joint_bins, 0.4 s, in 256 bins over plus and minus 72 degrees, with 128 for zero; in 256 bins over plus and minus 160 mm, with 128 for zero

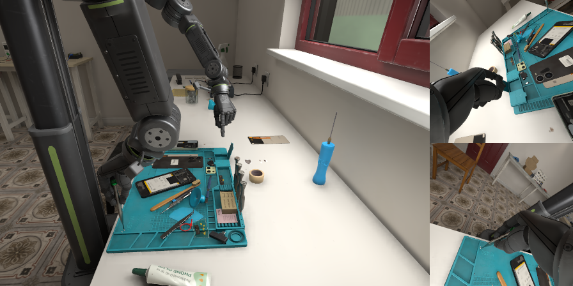R joints 45 76 -121 89 -68 47 24, 108 -437 848, -4 0 -100, -86 51 3, 2, tips 12 32 104, 20 46 106, 5 47 106, -8 34 52, -18 34 47. L joints 58 -2 -120 53 114 -18 -45, 421 -119 842, -6 0 -100, -13 99 1, 0, tips 28 -65 79, 24 -89 104, 5 -33 54, -8 -32 49, -18 -31 46. Torso joints 924. Base. Camera 189 -866 1180, 24 86 -45, 96 -26 2

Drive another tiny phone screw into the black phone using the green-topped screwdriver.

127 128 128 128 128 127 128 0 128 128 128 128 128 128 128 128 128 128 128 128 128 128 128 128 128 128 128 128 128 128 0 128 128 128 128 128 128 128 128 128 128 128 128 128 128 128 128 128 128 128
